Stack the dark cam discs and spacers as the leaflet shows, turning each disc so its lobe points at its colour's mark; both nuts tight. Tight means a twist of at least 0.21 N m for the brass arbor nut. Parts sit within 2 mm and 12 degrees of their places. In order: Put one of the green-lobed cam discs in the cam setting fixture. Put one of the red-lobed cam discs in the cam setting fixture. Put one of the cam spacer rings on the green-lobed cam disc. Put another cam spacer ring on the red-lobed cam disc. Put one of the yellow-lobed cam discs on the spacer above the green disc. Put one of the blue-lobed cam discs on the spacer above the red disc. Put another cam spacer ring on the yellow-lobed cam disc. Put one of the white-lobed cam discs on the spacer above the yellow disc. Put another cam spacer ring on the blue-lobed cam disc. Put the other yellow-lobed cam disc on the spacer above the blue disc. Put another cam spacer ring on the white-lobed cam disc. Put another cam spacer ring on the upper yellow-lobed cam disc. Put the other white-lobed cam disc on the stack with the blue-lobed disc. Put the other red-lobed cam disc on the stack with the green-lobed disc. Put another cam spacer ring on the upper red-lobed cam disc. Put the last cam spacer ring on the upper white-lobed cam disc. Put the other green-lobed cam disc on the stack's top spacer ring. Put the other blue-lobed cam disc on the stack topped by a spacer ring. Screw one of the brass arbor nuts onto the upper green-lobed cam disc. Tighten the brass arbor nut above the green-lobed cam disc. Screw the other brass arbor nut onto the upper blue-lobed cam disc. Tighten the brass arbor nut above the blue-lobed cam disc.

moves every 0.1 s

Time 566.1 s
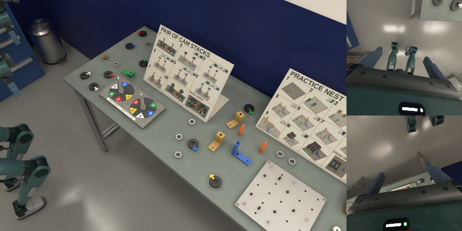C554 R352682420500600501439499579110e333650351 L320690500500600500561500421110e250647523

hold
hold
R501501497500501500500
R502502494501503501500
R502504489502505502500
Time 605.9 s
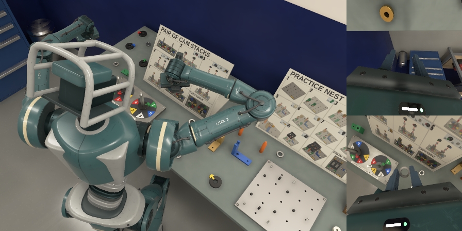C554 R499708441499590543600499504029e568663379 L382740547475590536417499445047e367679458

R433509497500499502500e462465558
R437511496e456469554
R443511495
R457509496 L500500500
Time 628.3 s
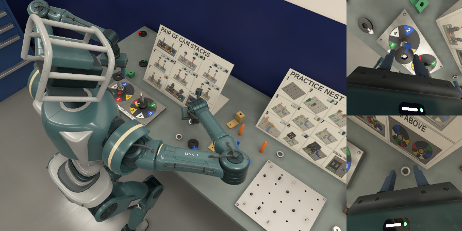C554 R524749431498590543600500505047e545681337 L434729475501600500600499490049e364659498

L500510500
L500511500
L500518500
R500501500 L500527500
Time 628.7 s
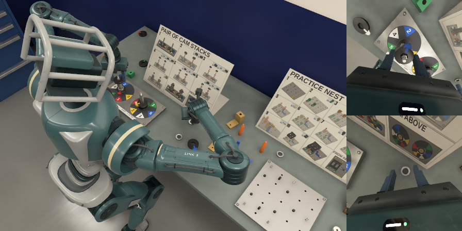C554 R524749431498590543600500505047e545681337 L434736475501600500600499490049e365661499

R500510500 L500530500e510507504
R500519500500500499500 L500528500e509507504
R500520500 L500520500
R499515500500500500471 L500511499
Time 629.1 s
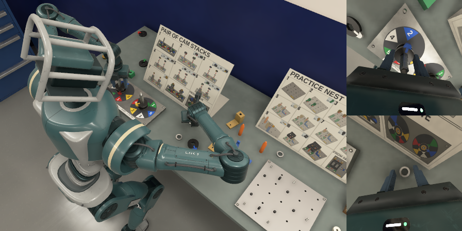C554 R524756431499590543600499505047e546683339 L434746475501600500600499490049e368665501

L500504500
R500502500
L500500500
hold
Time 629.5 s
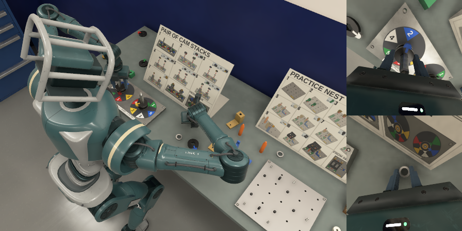C554 R524757431498590543600499505027e546684339 L434747475501600500600499490049e369665501

hold
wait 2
L500500500500500500511
hold
hold
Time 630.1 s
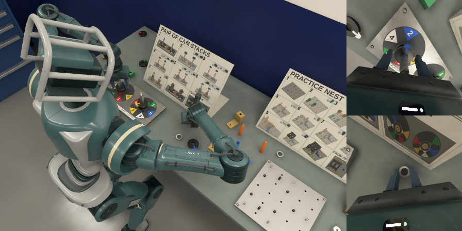C554 R524757431498590543600499505027e546684339 L434747475501600500600499490060e369665501

hold
R500494500 L500494500
R500484500 L500485500
R498470501500497500500 L498472501500500500507
R495456501500492500500 L495460503500502500500
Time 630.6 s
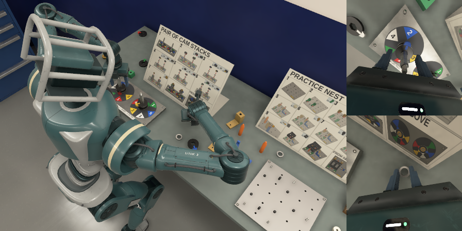C554 R524751431498590543600499507027e546682338 L434741475501600500600499491066e366663500

R488449504500484500500 L489457506500503500500
R479451507500477500500 L484463509500504501500
R469458511500471500500e501482518 L477475513500505501500
R458466514500467500500e502482529 L470486517500506500500
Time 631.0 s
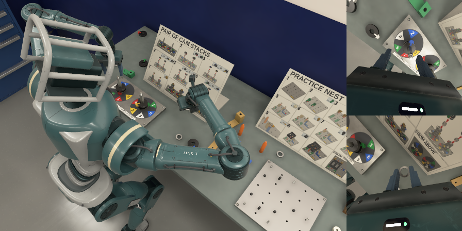C554 R516730434485590541593499536027e545675340 L428725479501600500599499485067e355662496

R449475517500467500500e501483542 L461497521500506500500
R444484519500470500500e500486548 L454508526500507501500
R441491520500478501500e496487553 L451518528500508501500
R440496520500488501500e492486553 L451525528500507500500
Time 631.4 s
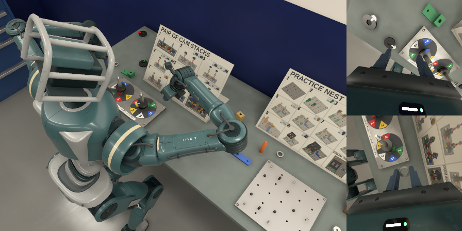C554 R493722442470590531570500571027e545669359 L410728489501600499597499475067e335678488

R441499520 L452529527501504500500
R444500519501499500500 L453532526
R453501515 L456533525e474529465
R467500511 L460533523
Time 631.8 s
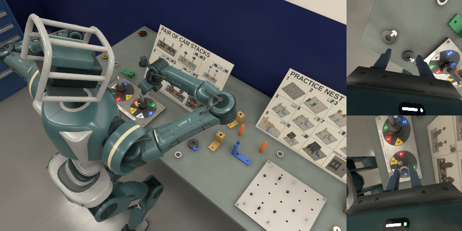C554 R470722450469590529567499574027e538663380 L391740499502600500596498471067e320696474

R482500506 L467528519
R493500503 L477521513
L487513507
L495506503500500501500
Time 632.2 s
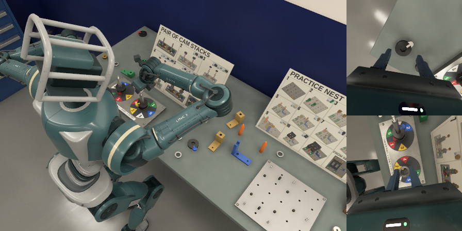C554 R465722452469590530567499574027e536662385 L380750505501600500596499471067e316699466

hold
hold
hold
hold
R500509499
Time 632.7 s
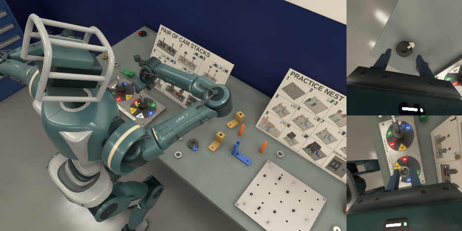C554 R465722452469590530567499574027e536662384 L380750505501600500596499471067e316699466

R500518499
R500518499
R500513500 L500501500500501500500
R500514500 L500505501500504500500
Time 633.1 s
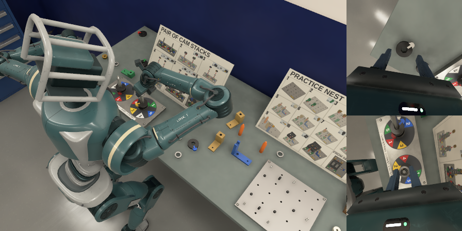C554 R465729451469590530567499574027e537665386 L380750505501600500596500471067e316699466

R500518500e500506504 L500510502500508500500
R500526500e500509506 L500514502500508500500
R500531500e500513507 L500516501500505500500
R500526500e500512506 L500514501
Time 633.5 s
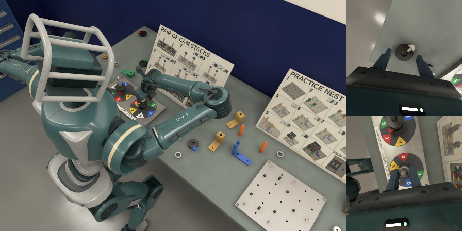C554 R465739451469590530567499574027e537669388 L380755506501600500592500462067e316698466

R500516500e500508504 L500510501501501500472
Re500503502 L500505500
R500502500 L500502499500500500500
hold
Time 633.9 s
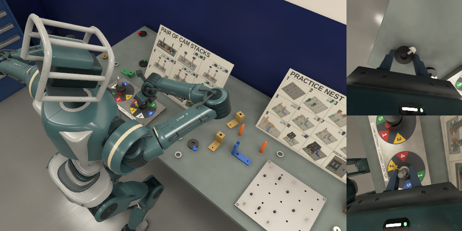C554 R465743451469590530567499574027e537671389 L380758506500600501592500461049e316698467

R500501500499500500500
hold
hold
R500501500500500500500
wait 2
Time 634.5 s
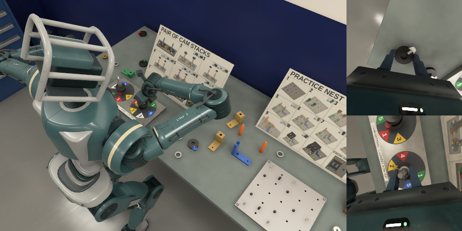C554 R465743451469590529567499574027e537671389 L380758506500600501592500461049e316698467

R500501500500500500515
hold
hold
hold
